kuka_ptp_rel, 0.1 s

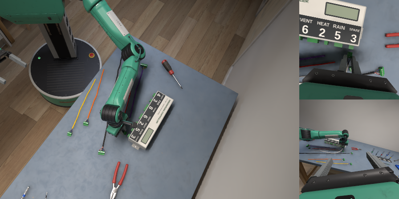R joints 45 32 -33 136 -128 63 -4, 508 -27 303, 55 80 -23, 81 -44 40, 110. L joints 60 37 -47 74 -135 101 74, 731 391 42, 14 21 -97, 80 -60 -1, 15. Torso joints 564. Camera 1012 362 1182, -35 15 -92, 13 99 11

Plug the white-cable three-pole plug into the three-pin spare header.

L: GRIP(0.3)
